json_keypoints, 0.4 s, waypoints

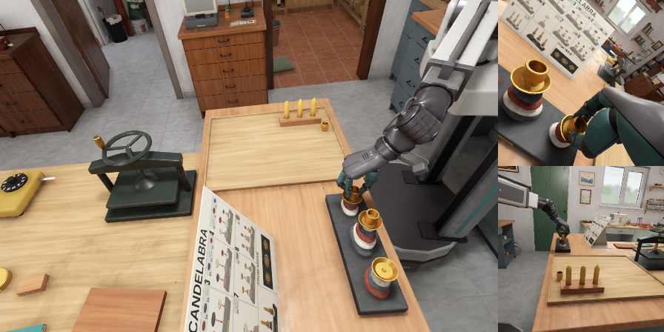R 417 488 917, -1 1 -100, 98 18 -1, 20, tips 16 29 122, 25 64 123, 7 64 122, -8 29 64, -17 31 56. Base. Camera 579 987 1532, 17 -67 -72, -98 -15 -9
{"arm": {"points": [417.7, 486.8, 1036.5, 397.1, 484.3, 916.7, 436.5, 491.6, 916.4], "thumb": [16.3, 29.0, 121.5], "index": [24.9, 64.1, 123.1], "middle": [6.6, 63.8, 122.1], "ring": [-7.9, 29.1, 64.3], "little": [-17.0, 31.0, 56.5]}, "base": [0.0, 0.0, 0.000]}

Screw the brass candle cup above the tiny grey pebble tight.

{"arm": {"points": [415.4, 487.5, 1036.2, 405.7, 496.1, 916.2, 425.0, 480.1, 916.1], "thumb": [18.9, 50.0, 114.1], "index": [21.3, 46.8, 118.1], "middle": [6.0, 52.1, 117.3], "ring": [-8.1, 29.0, 63.4], "little": [-16.5, 31.0, 57.3]}, "base": [0.0, -0.1, 0.000]}
